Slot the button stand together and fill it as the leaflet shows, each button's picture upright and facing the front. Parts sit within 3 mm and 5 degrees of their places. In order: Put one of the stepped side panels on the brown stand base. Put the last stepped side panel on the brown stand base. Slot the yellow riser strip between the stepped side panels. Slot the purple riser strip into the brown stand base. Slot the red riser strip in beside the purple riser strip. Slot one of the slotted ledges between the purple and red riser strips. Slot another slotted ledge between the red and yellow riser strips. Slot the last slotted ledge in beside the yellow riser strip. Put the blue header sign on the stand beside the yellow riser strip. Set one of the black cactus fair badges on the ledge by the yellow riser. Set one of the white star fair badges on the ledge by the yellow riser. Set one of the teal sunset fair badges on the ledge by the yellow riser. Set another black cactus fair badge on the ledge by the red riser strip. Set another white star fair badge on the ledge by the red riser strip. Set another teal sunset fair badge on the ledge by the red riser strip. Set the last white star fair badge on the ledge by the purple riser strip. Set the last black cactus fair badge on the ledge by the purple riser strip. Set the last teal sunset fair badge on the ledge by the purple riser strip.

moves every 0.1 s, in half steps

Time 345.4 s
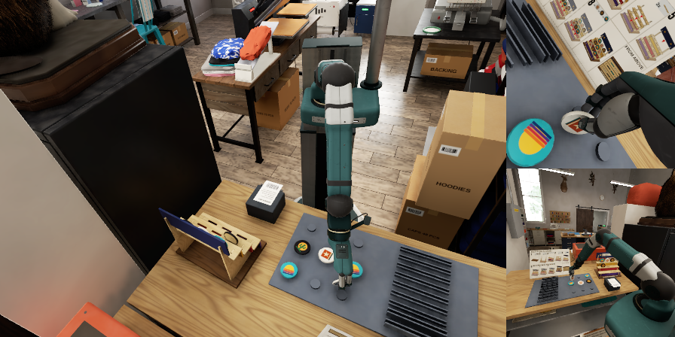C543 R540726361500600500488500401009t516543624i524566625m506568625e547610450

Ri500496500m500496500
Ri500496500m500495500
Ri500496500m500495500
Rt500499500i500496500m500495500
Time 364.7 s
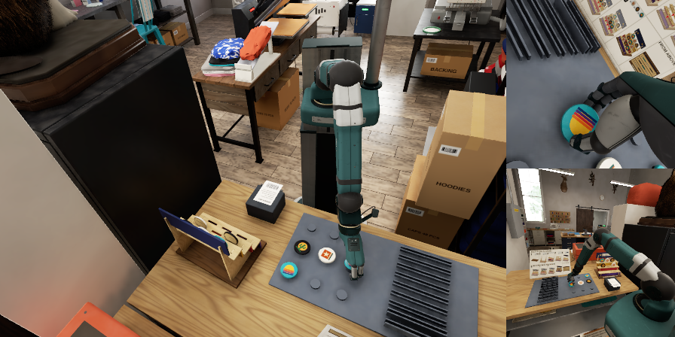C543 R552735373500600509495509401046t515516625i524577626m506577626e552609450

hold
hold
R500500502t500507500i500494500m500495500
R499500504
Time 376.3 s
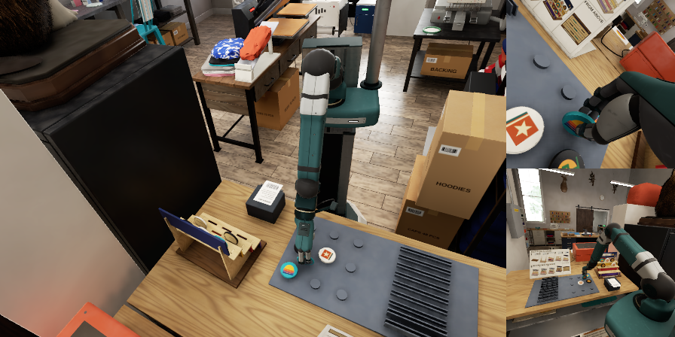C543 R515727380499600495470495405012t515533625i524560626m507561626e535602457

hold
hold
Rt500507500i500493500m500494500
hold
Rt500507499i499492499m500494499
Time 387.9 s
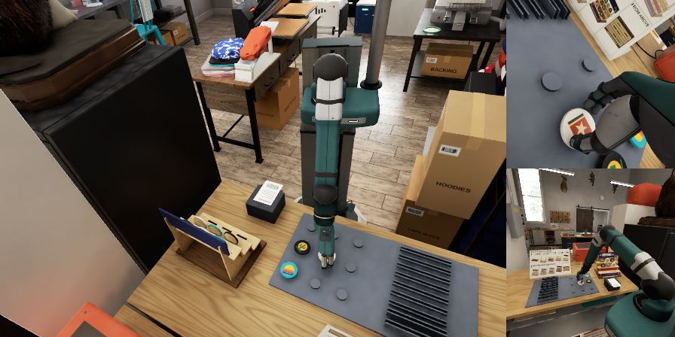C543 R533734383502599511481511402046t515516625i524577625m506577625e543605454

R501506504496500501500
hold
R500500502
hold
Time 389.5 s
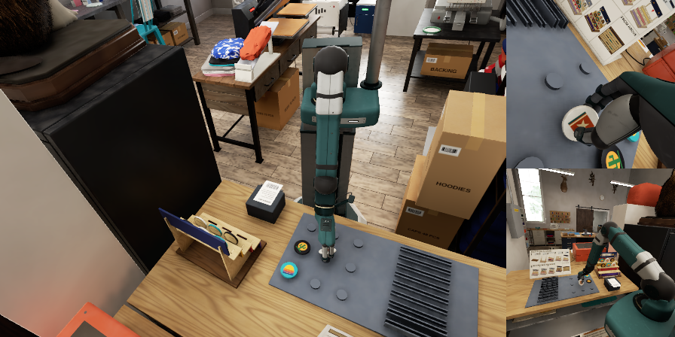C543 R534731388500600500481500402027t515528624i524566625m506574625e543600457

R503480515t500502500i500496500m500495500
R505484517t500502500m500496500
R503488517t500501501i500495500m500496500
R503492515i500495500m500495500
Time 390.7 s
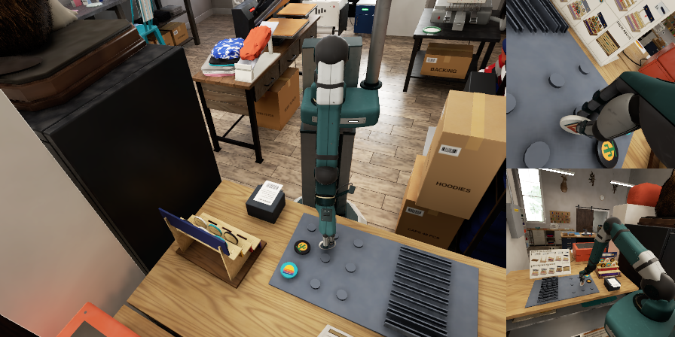C543 R535726393500600500481500402004t515536625i524553626m506558626e544595460

Rt500507497i499496498m500499498
Rt501512496i499494498m500498498
Rt501512496
Ri498494498m500496499
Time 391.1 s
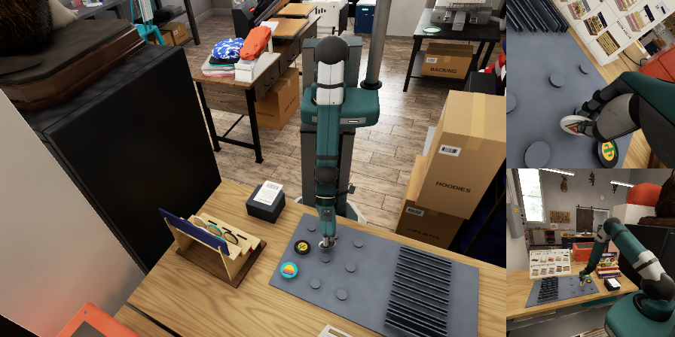C543 R535726393500600500481500402003t515538624i525553626m507558625e544595460

hold
Rt502510497m499496498
hold
Rt501508498i499495498m500497499
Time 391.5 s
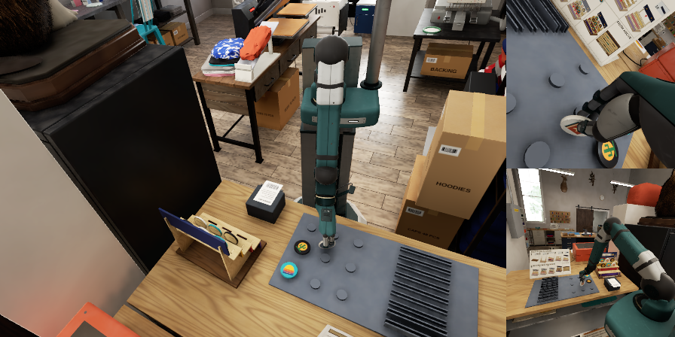C543 R535726393500600500481500402003t515538624i524553626m506558625e544595460

Rt500503499i500498499m500499500
Rt500499500i500501500m501501501
Rt500497500i500503500m500503500
Rt500496500i500505500m500505500
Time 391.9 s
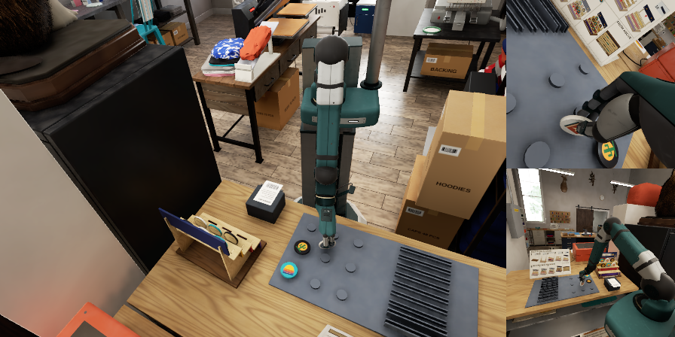C543 R535726393500600500481500402006t515536624i524555626m507559626e544595460

Ri500504500
Ri500506500m500501500
Rm500499500
hold
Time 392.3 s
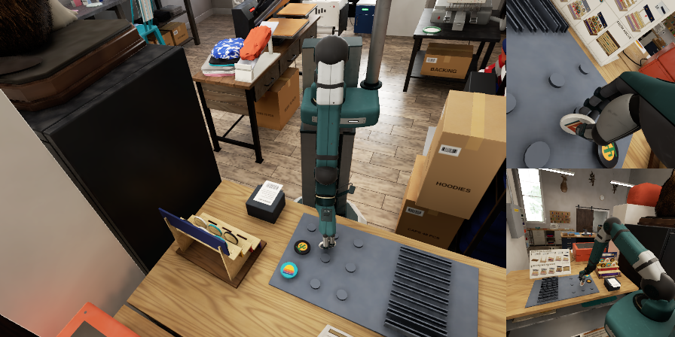C543 R535726393500600500481500402013t515533624i524560626m507562625e544595460

Ri500501500m500499500
hold
hold
Rt500505500i500493500m500495500
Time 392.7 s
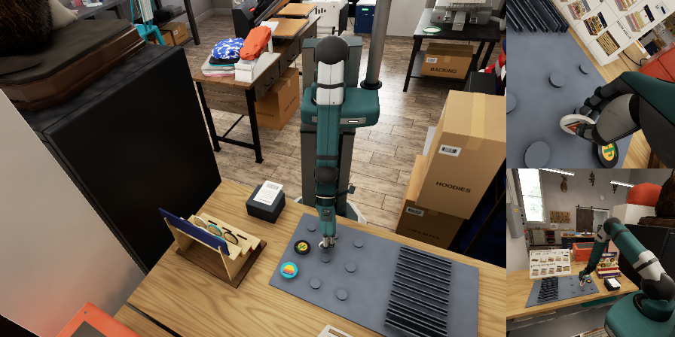C543 R535726393500600500481500402013t515533624i524562626m507561625e544595460

hold
Rt500505500i500493499m500495500
Rt500505500i499493499m500494500
Rt500501499i499498499m500499499
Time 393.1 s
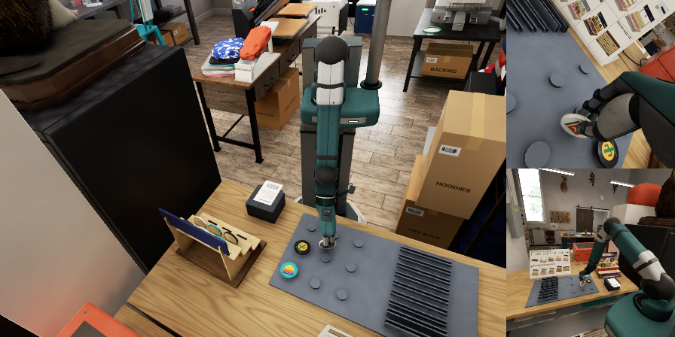C543 R535726393500600500481500402004t515537625i524555626m507556626e544595460

Rt501505498i499497499m499498499
Rt501510496i499496498m499497497
Rt502512496i499495498m499496498
hold
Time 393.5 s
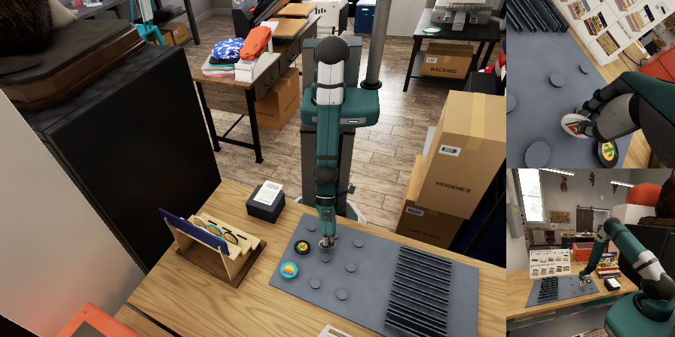C543 R535726393500600500481500402002t515538624i524554625m506556625e544595460

Rm500496498
hold
hold
R500500502494500501500t501509497
R501500504487500502500t501508498i499496499m500497499
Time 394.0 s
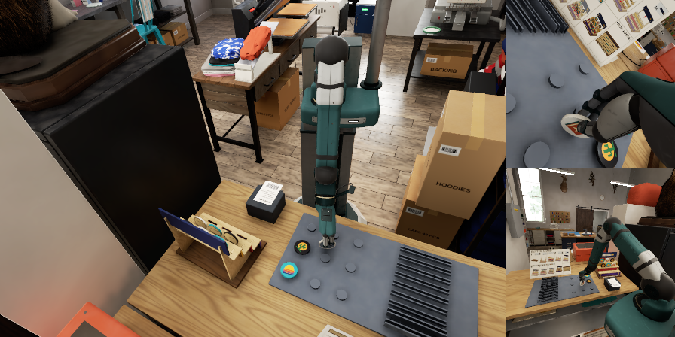C543 R535726393500600498481498402002t515538624i524554625m506556625e544595460

R501506504491500502500
R500512502t501507498
R500516500
R500516498
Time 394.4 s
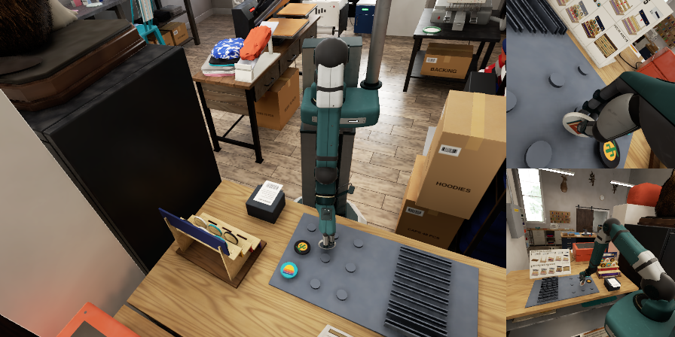C543 R535728393499600494481494402003t515538624i524554626m507556625e544596459

R510512500500498500500
R522508500500494500500
R527508499500494500500
R527508497500494500500t501506498
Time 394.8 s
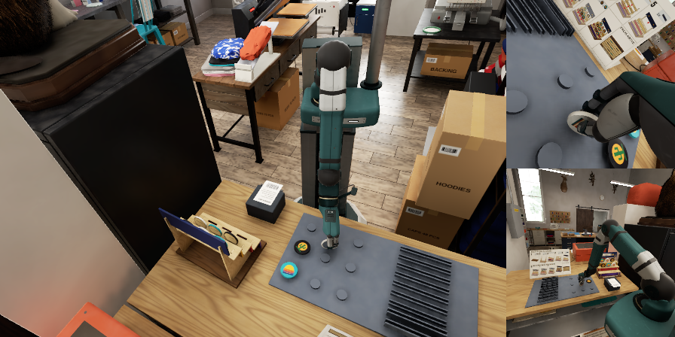C543 R539730393499600494484494401003t515538624i524554626m507556625e546598458

R525508496500494500500
R523508498
R523508498500496500500
R520508500500496500500
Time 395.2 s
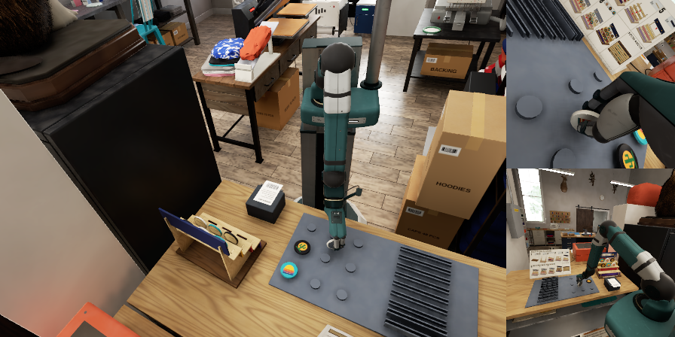C543 R544732393499600494488494401003t515537624i524554626m507556625e548599457

R520508500500496500500
R520508500500496500500
R516508499
R514508501500498500500
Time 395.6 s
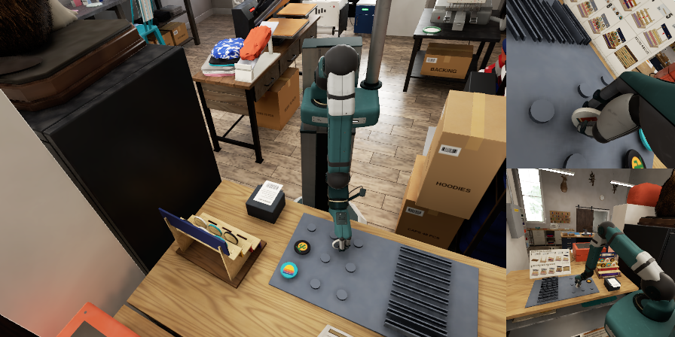C543 R548734393499600494491494401003t515537624i524554626m507556625e550600456

R510506502500498500500
R504504501
hold
hold
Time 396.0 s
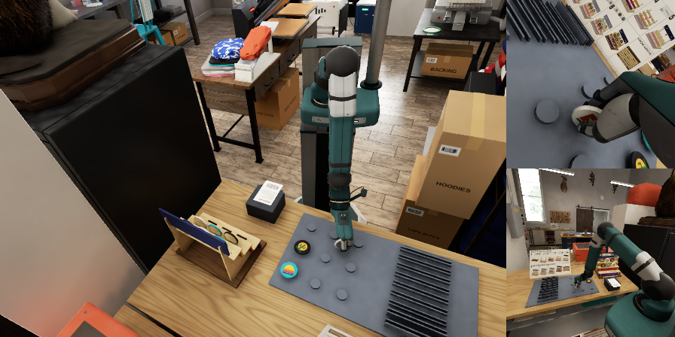C543 R549734393499600494492494401002t515538624i524554626m507556625e551601455

Rt501505499i499498499m500498499
Rt500501500i500499500m500499500
Rt500498500i500502500m500501500
Rt500497500i500503500m500504500
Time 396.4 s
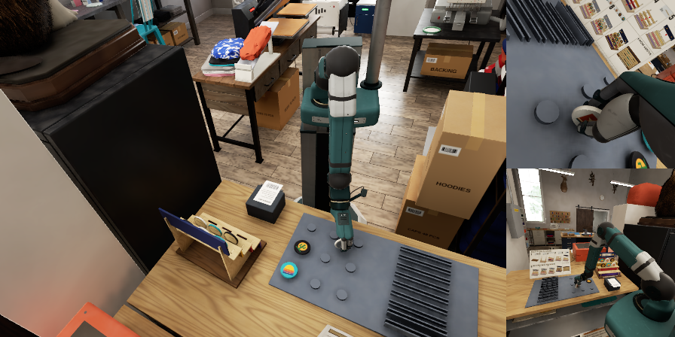C543 R549734393499600494492494401004t514536624i524554626m507556625e551601455

Rt500497500i500504500m500504500
Ri500503500
Rt500499500i500504500
Rt501500500
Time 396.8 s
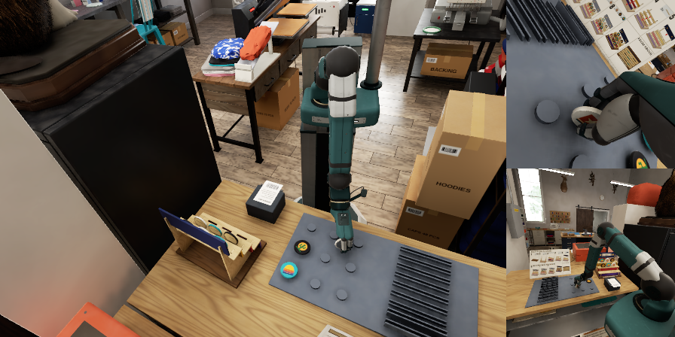C543 R549735393499600494492494401010t514534624i524558626m507560625e551601455

R500498500
R500488500
R498480500
R498476500
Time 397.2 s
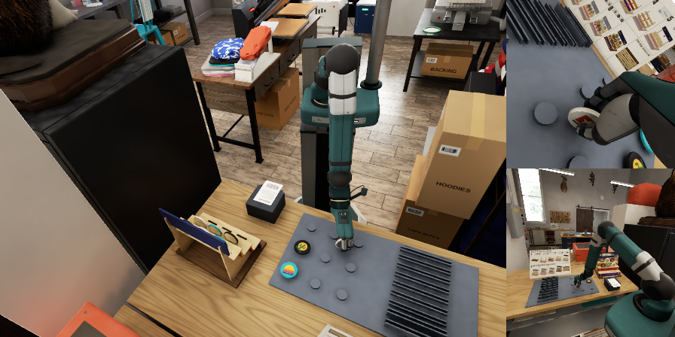C543 R549732393499600494492494401011t515534624i524560626m507560625e551599456

R498474500
R498476500
R498478500
R498486502
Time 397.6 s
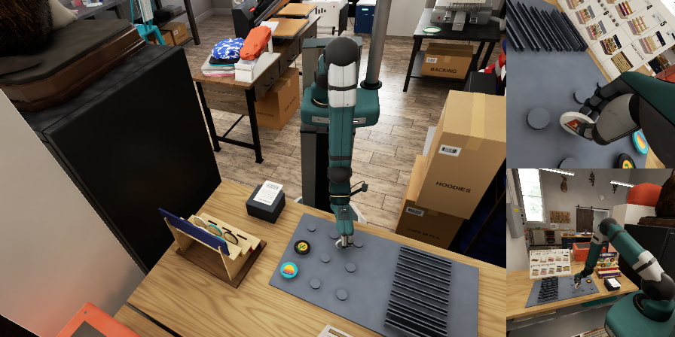C543 R549727393499600494492494401011t515534624i524560626m507560625e551595459

hold
hold
hold
Rt500505500i500494500m500495500
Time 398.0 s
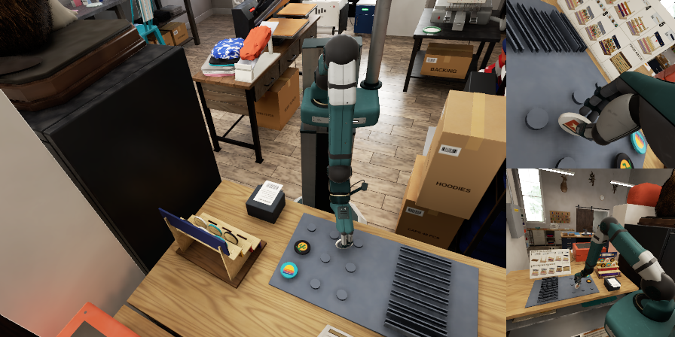C543 R548726393499600494492494401011t515534624i524560626m507560625e551595460

hold
Rt500505500i500494500m500495500
Rt500499500i500495500m500497500
Rt500504499i499497499m499498499
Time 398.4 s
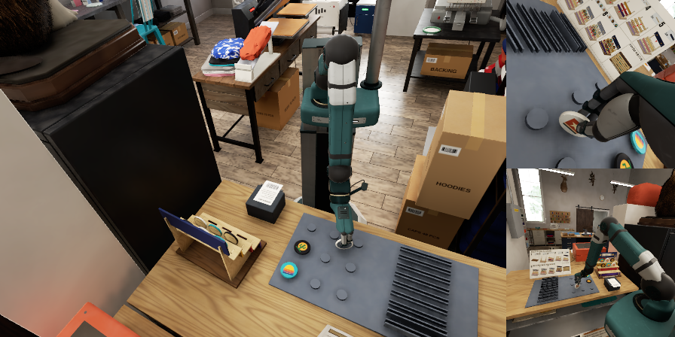C543 R548726393499600494492494401004t515536625i524555627m507555626e551595460

Rt501509497i499496498m499497498
Rt501513495i499496497m499496497
Rt502512496i499496498
Ri499494498m500495498
